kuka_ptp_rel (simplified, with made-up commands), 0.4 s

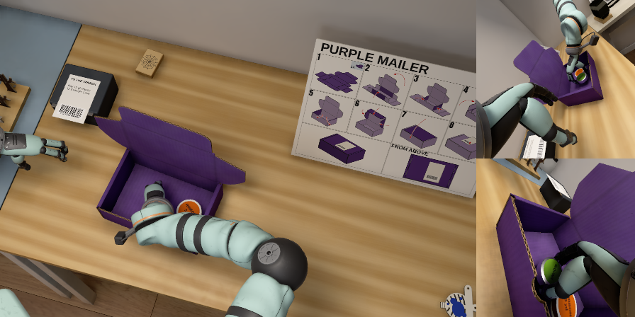R joints 94 33 -101 101 58 -62 102, 493 19 34, 1 -3 -100, 89 45 0, 45, tips 12 10 104, 17 70 107, 3 67 106. L joints 90 92 -93 115 -65 34 135, 474 242 172, 7 -12 -99, -52 84 -14, 65, tips 13 0 104, 17 -78 105, 3 -78 105. Torso joints 231. Base. Camera 132 -304 1346, 37 14 -92, 32 -95 -1

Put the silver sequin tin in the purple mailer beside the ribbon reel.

R: PTP_REL {A1 -2.05, A2 -0.93, A3 -0.27, A4 -1.46, A5 -2.24, A6 0.52, A7 0.18}
R: GRIP(31.0)
L: PTP_REL {A1 0.01, A2 -0.05, A3 0.00, A4 -0.04, A5 -0.02, A6 0.01, A7 0.03}
L: GRIP(65.4)
